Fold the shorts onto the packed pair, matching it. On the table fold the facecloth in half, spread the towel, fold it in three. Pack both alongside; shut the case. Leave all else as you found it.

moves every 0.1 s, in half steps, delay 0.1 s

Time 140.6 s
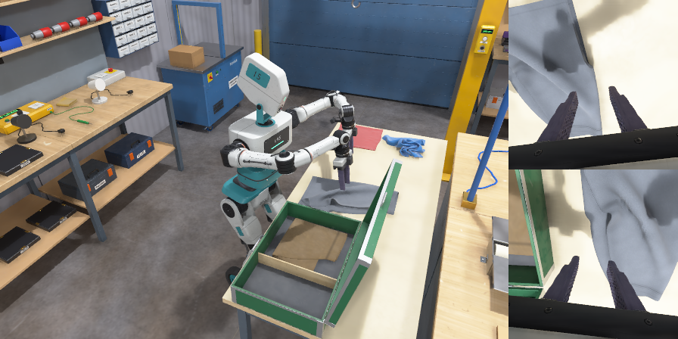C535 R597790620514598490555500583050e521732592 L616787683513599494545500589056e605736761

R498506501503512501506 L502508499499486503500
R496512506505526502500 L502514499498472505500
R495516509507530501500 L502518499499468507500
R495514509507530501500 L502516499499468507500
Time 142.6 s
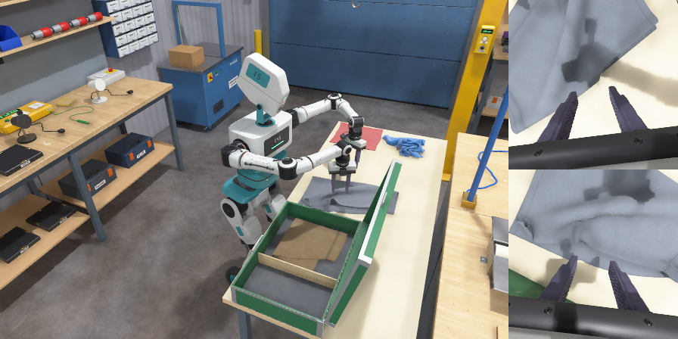C535 R593804628503600506600497492056e523742593 L618804682496600494438502578056e606740760

R496514510508530503500 L502516499499468507500
R498516510508528503500 L501518497499468507500
R503532512506524500500 L498534490497474503500
R507548517506518498500 L495552487496482502500
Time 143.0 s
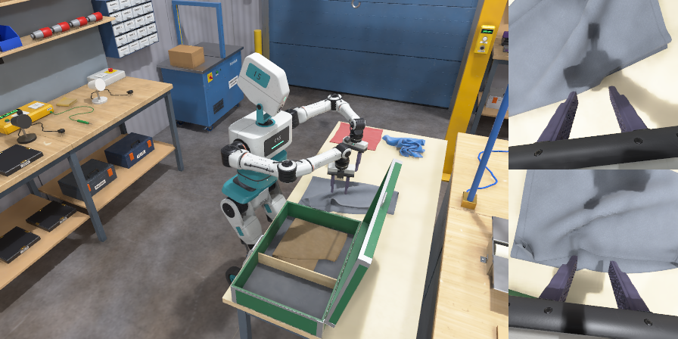C535 R592808631503599510595500470056e522744592 L618808681493599492421500561056e606741760

R509556518506516498500 L491558484498486501500
R509556518506514498500 L491558484498486501500e505506491
R509556516506514498500 L491558484496486502500e505508491
R509552516506514498500 L494554485496486502500e504510494
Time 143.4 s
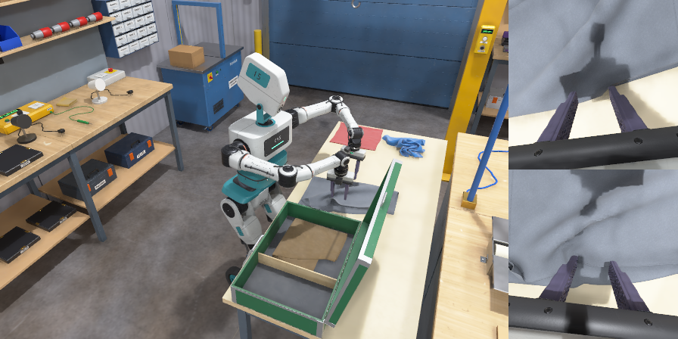C535 R594820634506599514591500459056e523751592 L617821678493599489414500551056e607744759

R505532511 L496534491498490501500
R502510504
hold
L500500500
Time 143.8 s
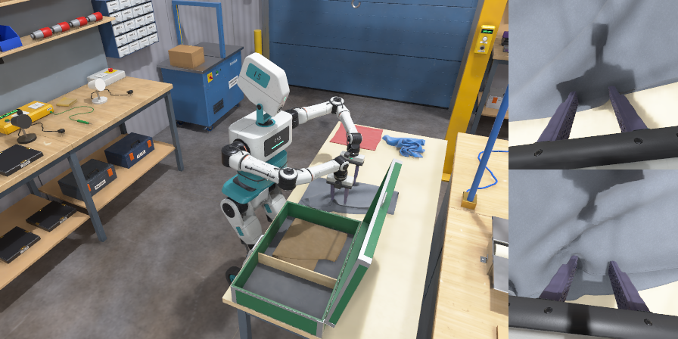C535 R595826636508599515589500454056e523755593 L616827676493599488411500546056e608745757

R500500500500502500500
R500502500 L500502500
R500504500 L500502500
R500504500 L500504500
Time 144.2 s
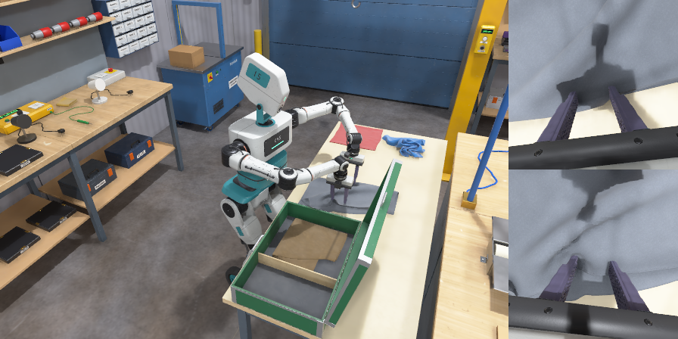C535 R595826636508599515589500454056e523755593 L616827676494599488411500546056e607745757

R500504500 L500504500
R501504502 L500504500
R501504502 L500504500
L499506498
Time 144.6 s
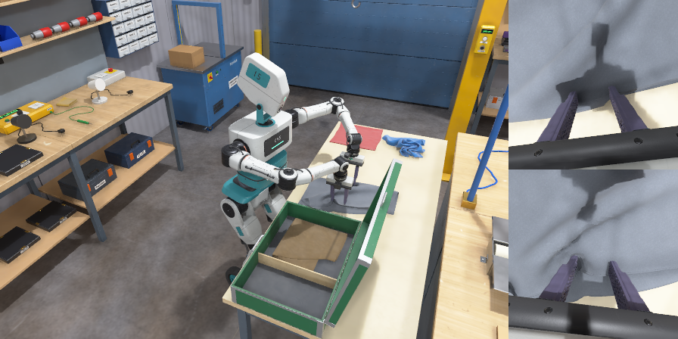C535 R595827636508599515589500454056e523756593 L616828676494599488411500546056e608745757

R500504500
R500504500 L500504500
R500504500 L500504500
L498504501
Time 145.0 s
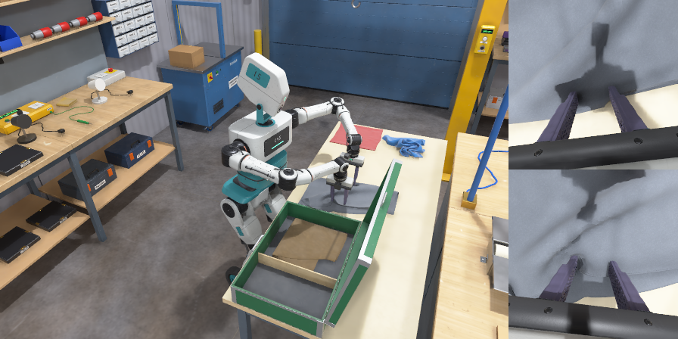C535 R595827636508599515589500454056e523756593 L616829676494599488411500546056e608745757

R501504502 L498504501
L500504500
R500504500 L500504500
R500504500 L500504500
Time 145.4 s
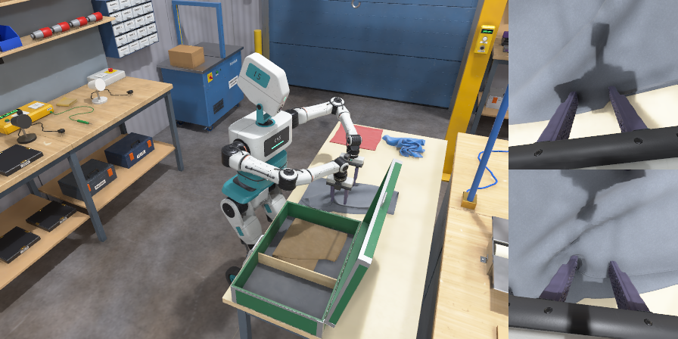C535 R595828637508599515589500454056e523756593 L616829676493599488411500546056e608746756

R500504500 L500504500
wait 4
R500502500 L500502500
hold
R500504500 L499504498
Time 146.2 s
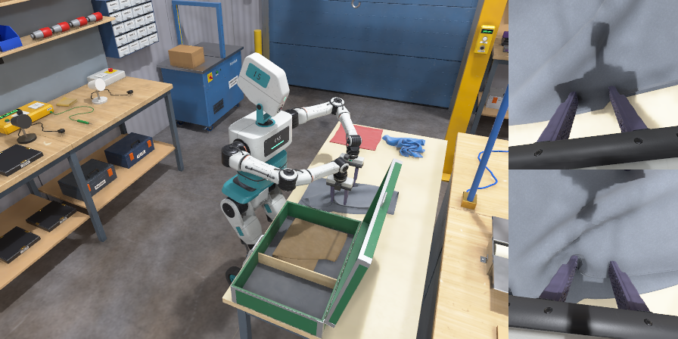C535 R595828637508599515589500454056e523757593 L616830676494599488411500546056e608746756

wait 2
L500502500
L500504500
R499502498
R498504494 L500502500
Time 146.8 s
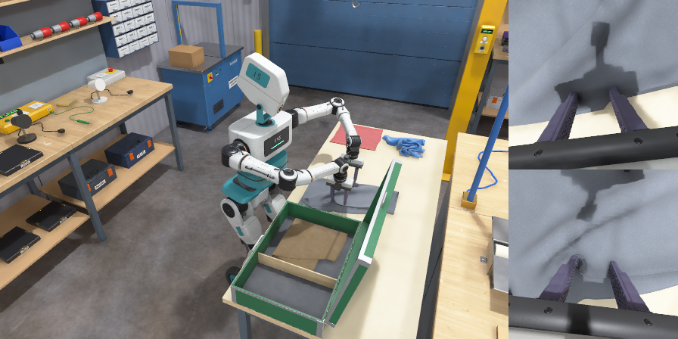C535 R595829637508598515589500454056e523757593 L616831676494599488411500546056e608746756

R496504491
R495504489
R495502489
R495502489
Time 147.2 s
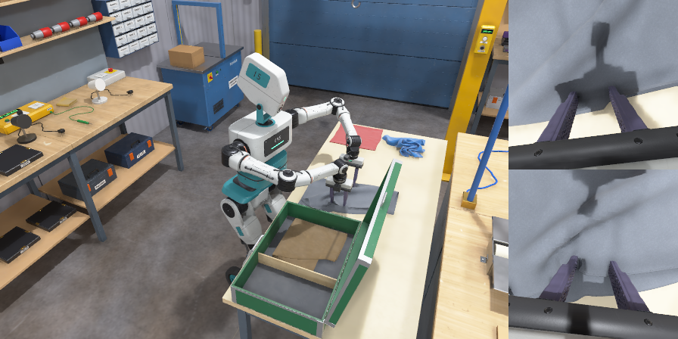C535 R594829635508598515589500454056e522757592 L616831676494599488411500546056e608746756

R495502489 L500504500
R495504489
R495504489 L500502500
R495504489
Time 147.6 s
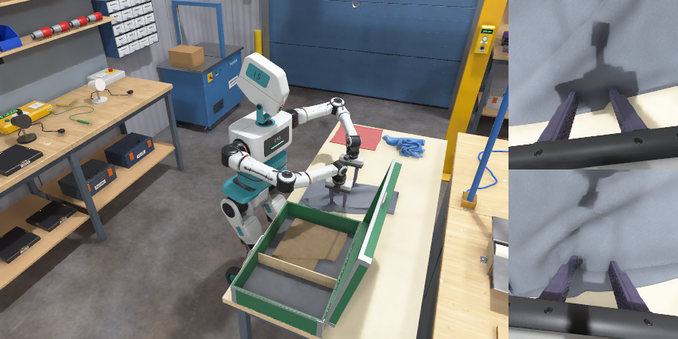C535 R593830632508598515589500454056e520757590 L616831676494599488411500546056e608746756

R495504489
R495504489
R494504492 L500504500
R494504490
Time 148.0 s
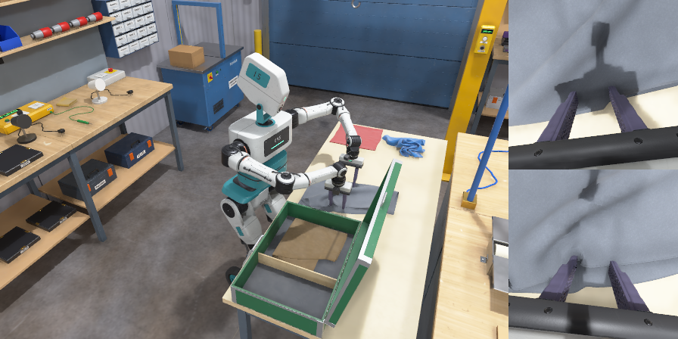C535 R592831630508598515589500454056e519758588 L616831676494599488411500546056e608746756

R495504489
R495504487
R496504491
L500502500
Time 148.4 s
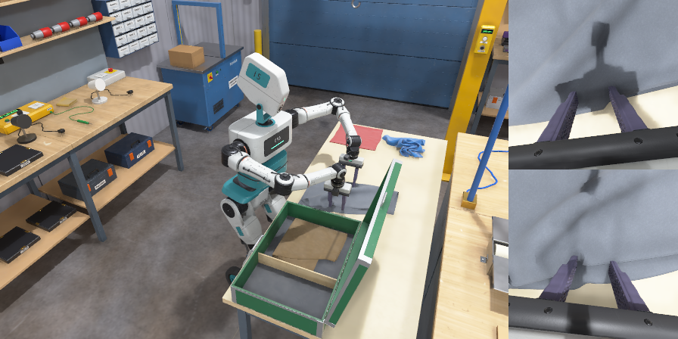C535 R591831628508598516589500454056e518758586 L616831676494599488411500546056e608746756

hold
hold
R501480502
R506462508499498498500
R512468523499498498500
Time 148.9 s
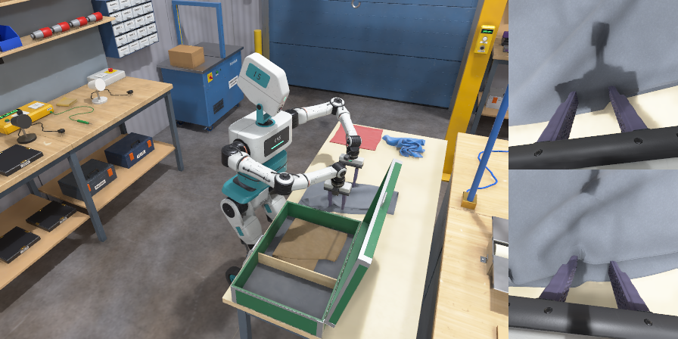C535 R591828628508598515589500454056e518757586 L616831676494599488411500546056e608746756

R516488533
R519496535
R517502532
R511520521
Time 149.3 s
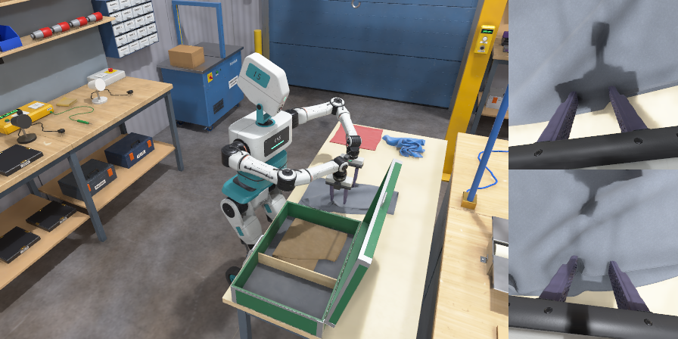C535 R594825635508599515589500454056e521755591 L616831676494599488411500546056e608746756

R504536509
R501526502
hold
hold
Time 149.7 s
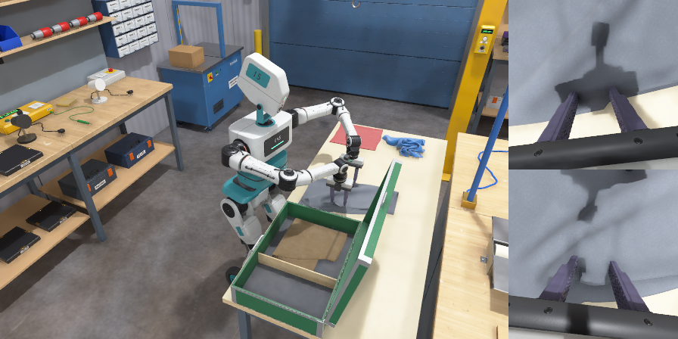C535 R595830637508599515589500454056e523757594 L616831676494599488411500546056e608746756

R502502499
R502504499 L500504500
R501508502
R501510502
R501510502 L500506500
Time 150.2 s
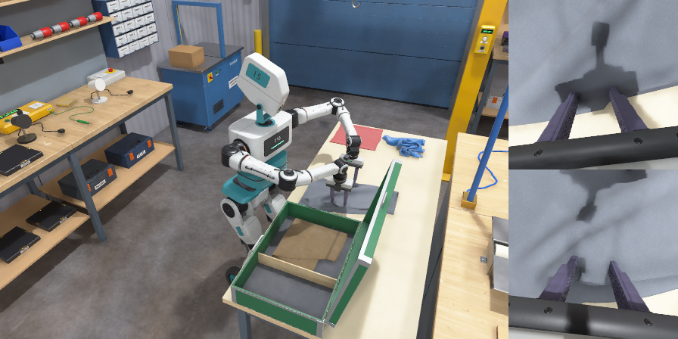C535 R595831637508599515589500454056e523758594 L616831676494599488411500546056e608746756

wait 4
R501508502
R500508500
R498508496
R497508493
R496508491
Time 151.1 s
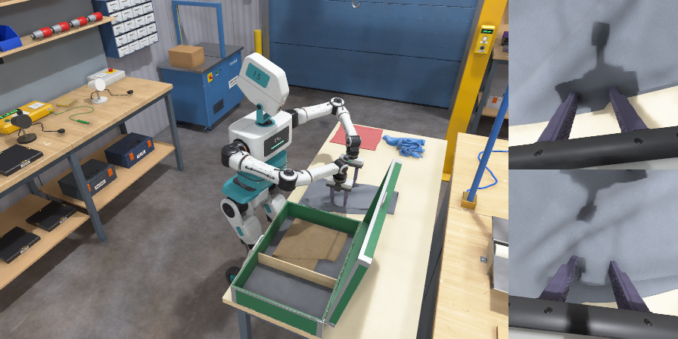C535 R595831637508599515589500454056e523758594 L616831676494599488411500546056e608746756

R495510487
R494510485 L500504500
R494510485
R494512485 L500506500
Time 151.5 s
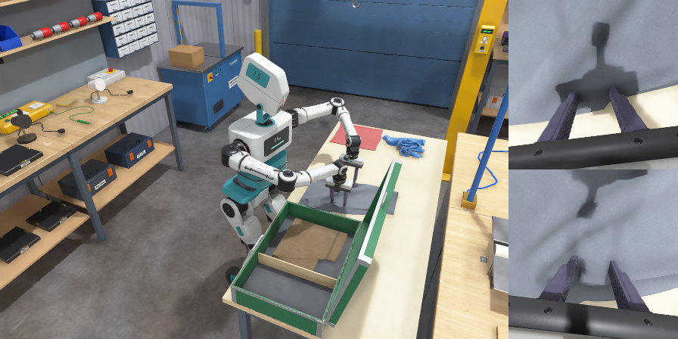C535 R595831636509598516589500454056e522758592 L616831676494599488411500546056e608746756

R493512483
R493512483
R493512483
R493512483
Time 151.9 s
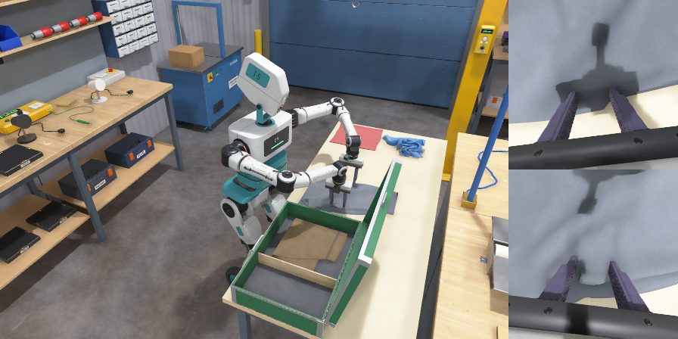C535 R594831634509598516589500454056e521758590 L616831676494599487411500546056e608746756

R492512482
R492512482
R492512482
R492512482
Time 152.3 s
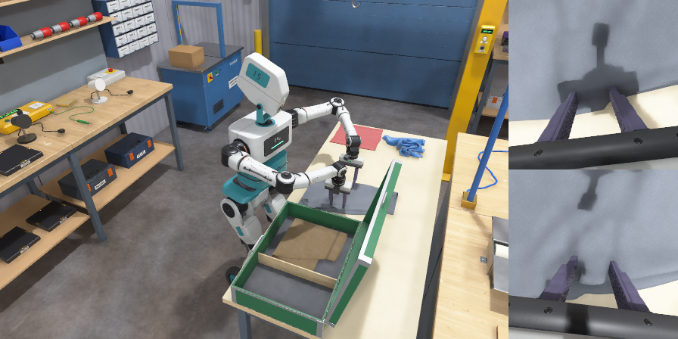C535 R593831632509598516589500454056e519758589 L616831676494599487411500546056e608746756

R492514482
hold
hold
hold
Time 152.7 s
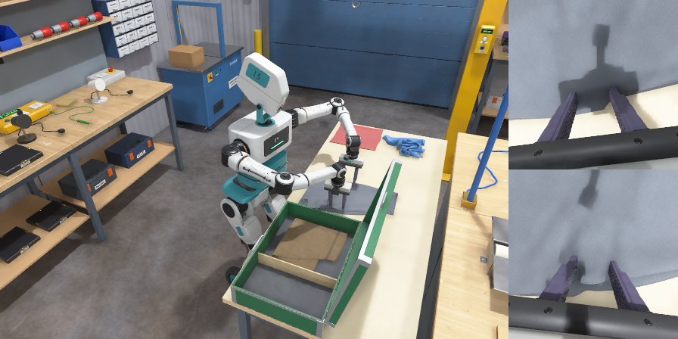C535 R592831630509598516589500454056e518758587 L615831676494599487411501546056e608746756

hold
R497512493
R498512496
R499512498
L500508500
R498512496498500501492 L500508500501500502493
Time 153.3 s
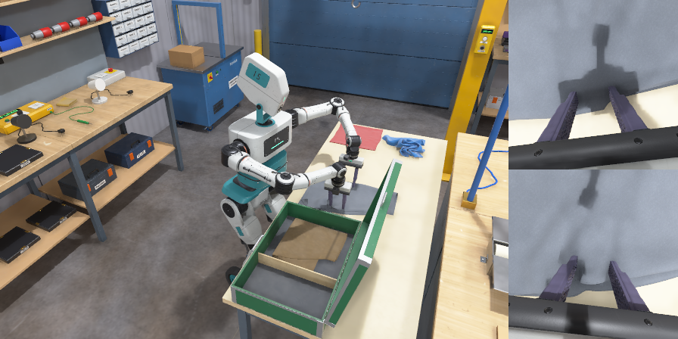C535 R592831631509598516589500454056e519758588 L615831675494599487411500546056e608746756

hold
hold
R498510496
hold
hold
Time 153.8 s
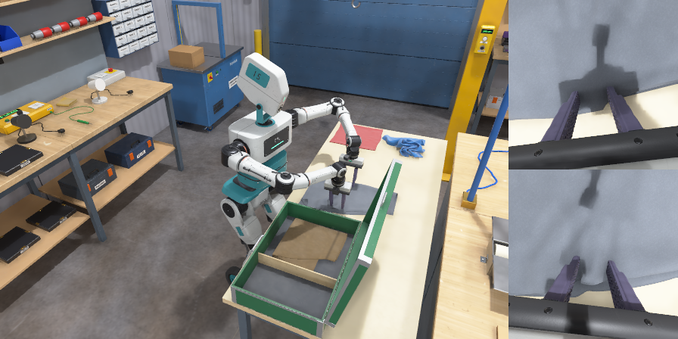C535 R592831631508598516589500454049e519758588 L616831675494599487411500546049e608746756

R500512496498500501497 L499508503501500502496
hold
R498510496
hold
R501510497500500500494 L499510503501500502494
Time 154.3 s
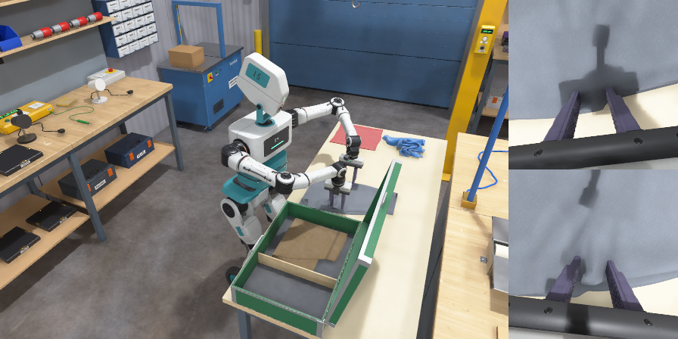C535 R592831631508598515589500455046e519758588 L616831675494599487411501547046e608746756

hold
L499508503
hold
R498512496498500501495 L499508503503500501496
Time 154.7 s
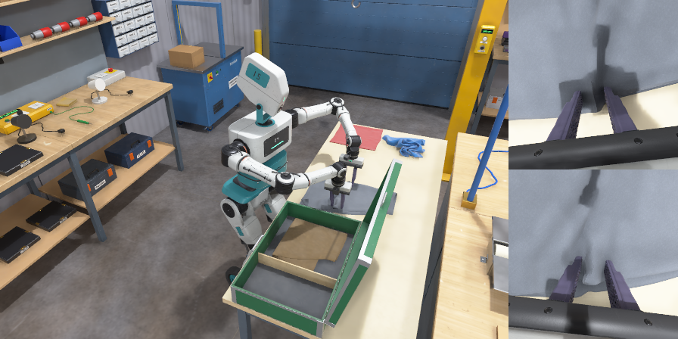C535 R592831631508598516589500455041e519758588 L616831675494599487412501547040e608746756

hold
R500510496 L499510503
hold
R499510498500500500495 L499508503501498502494
hold
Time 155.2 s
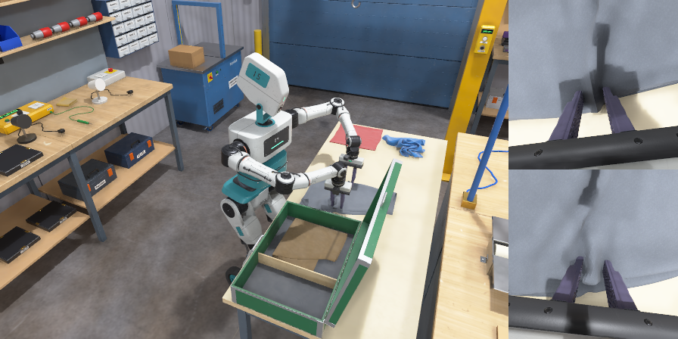C535 R592831631508598515589500455036e519758588 L616831675494599487412501547036e608746756

R499512498 L499510503
hold
R498510496498500501494 L499510503501500502496
hold
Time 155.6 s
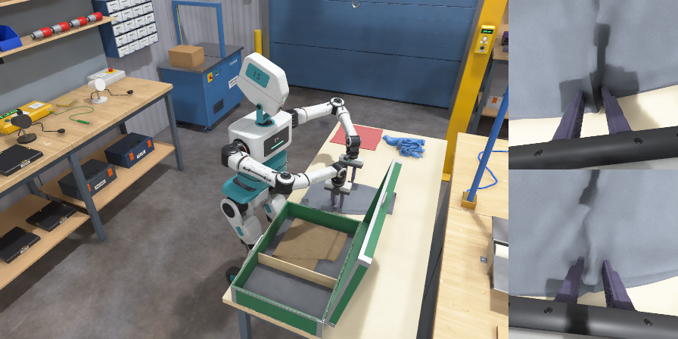C535 R592831631508598516589500455026e519758588 L616831675494599487411501546027e608746756

hold
R499512498 L500508504
R499512498500502500495 L500510504503500501494
hold
R502502499500500500500 L502502499500500500500
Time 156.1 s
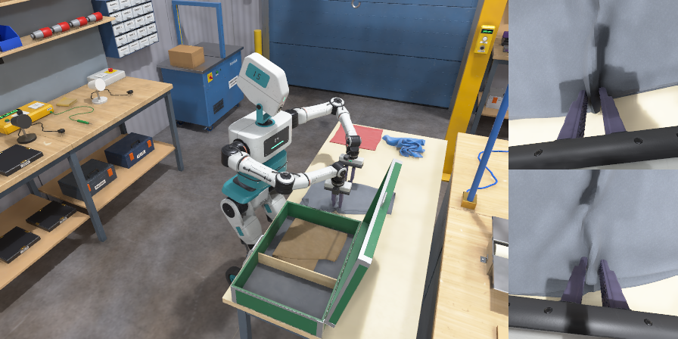C535 R592831631509598515589499454022e519758588 L615831675494599487411501546022e608746756

hold
hold
hold
hold
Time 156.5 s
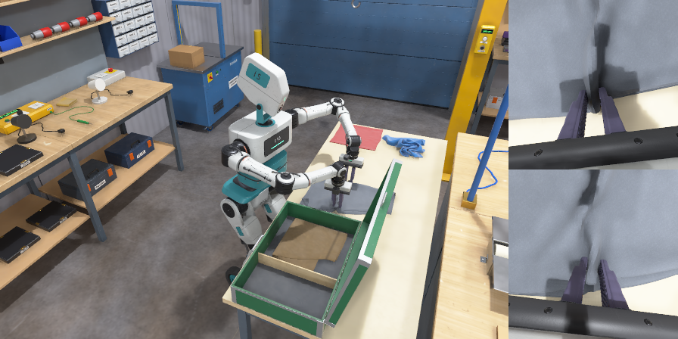C535 R592830631509598515589499455022e519757588 L616830675494599487411501546022e608746756

R499492498501500502518
R495484493501500502534
R492486486501490502500
R489492479501478502500
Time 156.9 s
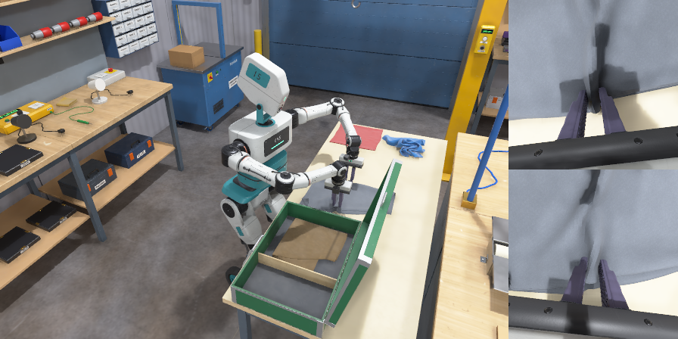C535 R592828630508598516590500455021e519757587 L616830675494599487411501546022e608746756

R487494475500474500500
R487496473500472500500
R487504475500470500500
R492512480500472500500
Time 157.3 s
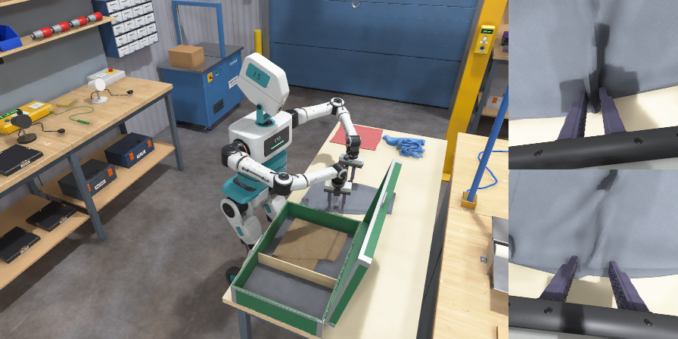C535 R589827624504598517597500475056e517756585 L616830675494599487411501546022e608746756

R493518488498482501500
R496520495
R500514500
hold
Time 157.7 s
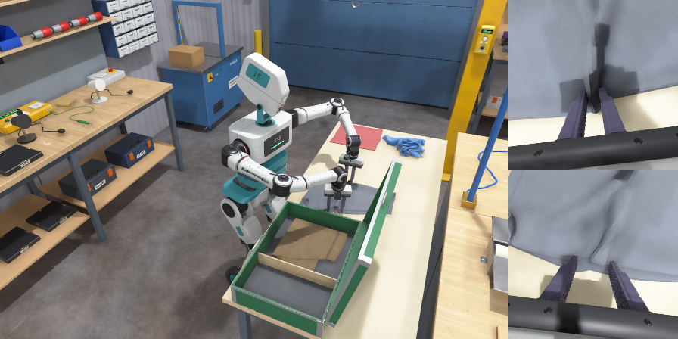C535 R587831622502599517599500485056e516757584 L616830675494599487411501546022e608746756

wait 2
R500504500
hold
R500506500
hold
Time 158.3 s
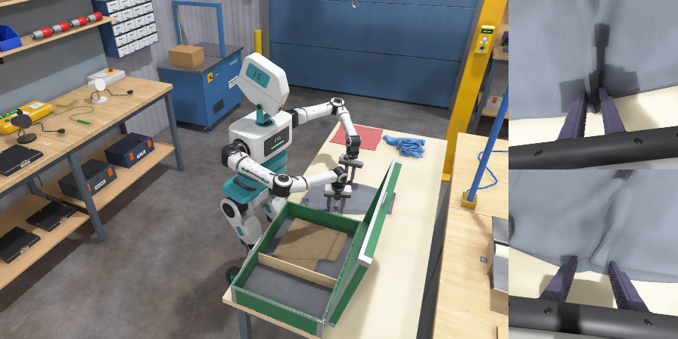C535 R587831622502599517599500485056e516758584 L616830675494599487411501546022e608746756

R500506500
hold
hold
R501508502
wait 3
R500506500
L500506500
R501508502502500499493
L500508500
hold
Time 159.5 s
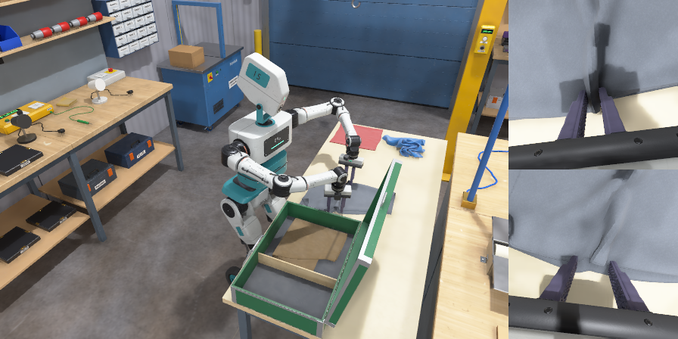C535 R587831622503599517599500485056e516758584 L616830675494599487411501546022e608746756

hold
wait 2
R500508500500500500497
hold
hold
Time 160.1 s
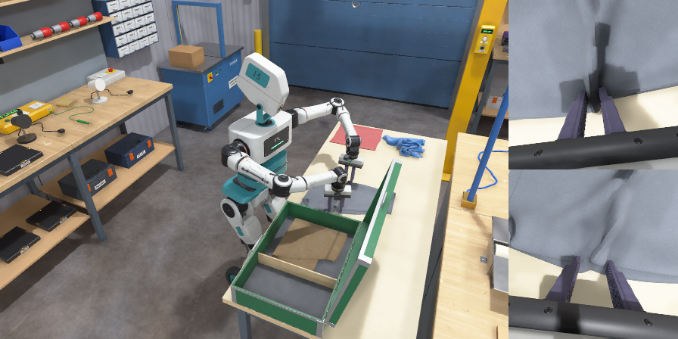C535 R587831622503598517599500485046e516758584 L616831675495599487411501546022e608746756

L500510500
R502508499501500502493 L500508500
hold
R500508500500500500500
hold
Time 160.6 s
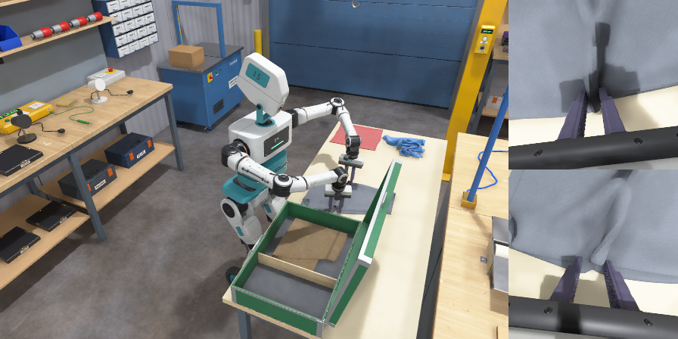C535 R588831622502598518599501485039e516758585 L616831675495599487411501546022e608746756

R499508498500500500497
hold
hold
hold
R500508500500500500493
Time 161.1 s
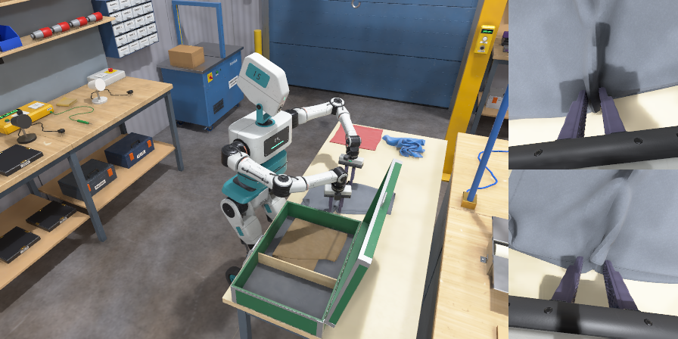C535 R588831622503598517599500485037e516758584 L616831675495599487411501546022e608746756

hold
hold
hold
R499510498499500503497 L500510500
hold
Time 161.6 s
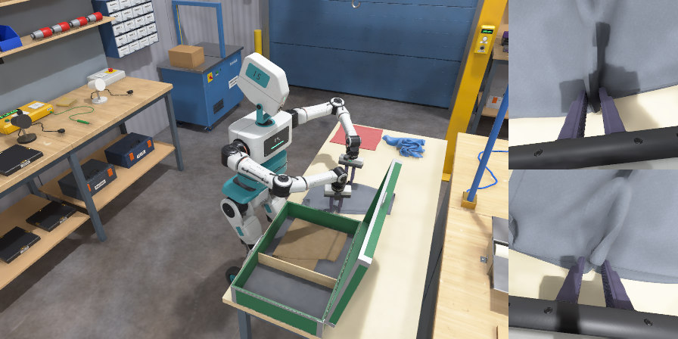C535 R588831622503598517599500485030e516758584 L616831675495599487411501546022e608746756

R499508498500500500500 L501508502
hold
R499510498500500500493
hold
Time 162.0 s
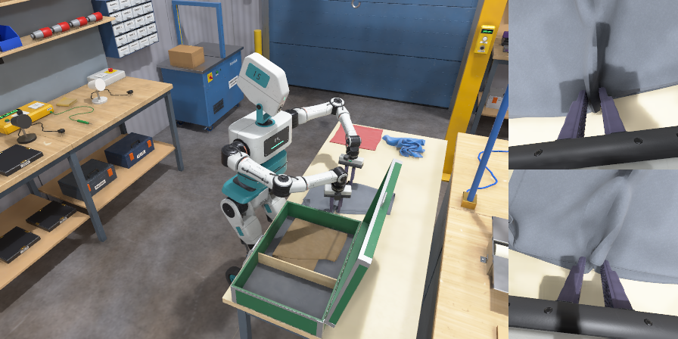C535 R588831622503598518599500486028e516758584 L616831675495599487411501546022e608746756

hold
hold
R501508497498500501496 L500508500501500502495
hold
R502502499500500500500 L502502499500500500500
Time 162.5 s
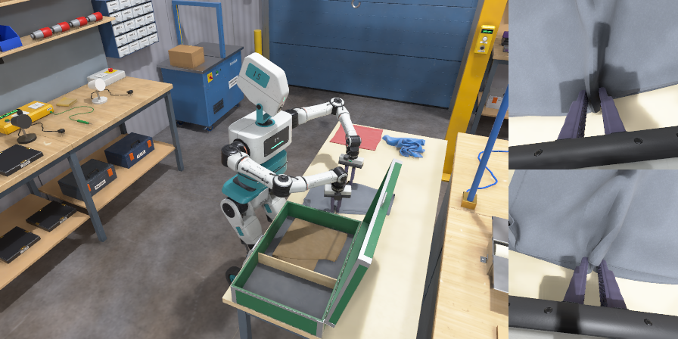C535 R588831622503598517599500486018e516758584 L616831675494599487411501547022e608746756

hold
R500502500
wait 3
R500500500
R500498500
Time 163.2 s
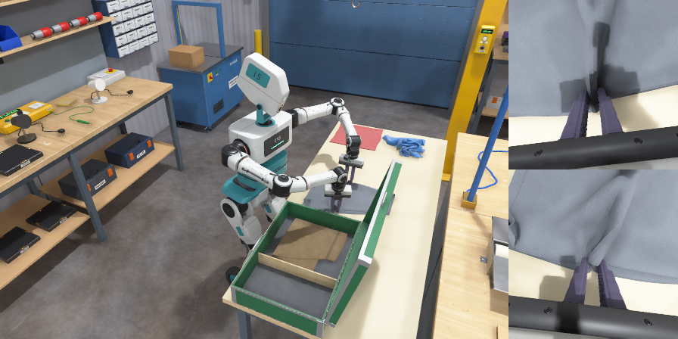C535 R588831622503598517599500485018e516758584 L616830675494599487412501547017e608746756

R502498504
R501498508
R502500510
R501502508
